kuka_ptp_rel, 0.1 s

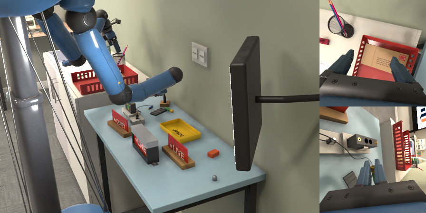R joints -6 16 81 56 -104 12, 476 11 127, -26 78 -56, 4 59 80, 13. L joints 31 31 97 3 -103 142, 586 509 260, 39 17 -90, -9 -97 -22, 94. Torso joints 725. Base. Camera -508 -1575 824, 51 77 -38, 82 -57 -5

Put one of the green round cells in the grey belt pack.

R: PTP_REL {A1 0.06, A2 -0.50, A3 0.12, A4 1.49, A5 0.28, A6 3.61}
R: GRIP(0.0)
